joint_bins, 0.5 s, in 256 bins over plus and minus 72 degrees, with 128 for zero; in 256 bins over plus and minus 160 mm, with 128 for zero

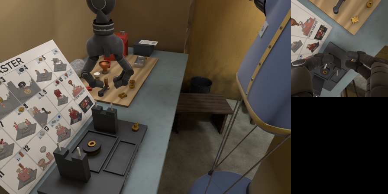R joints 120 8 -115 110 -62 22 -14, 637 111 951, 0 -1 -100, -90 -43 1, 32, tips 0 -28 159, 15 26 160, -15 27 160. Torso joints 607. Camera 420 673 1293, 13 -83 -55, -98 -18 3

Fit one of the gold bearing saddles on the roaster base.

127 141 116 140 135 117 91 53 128 128 128 128 128 128 128 128 128 128
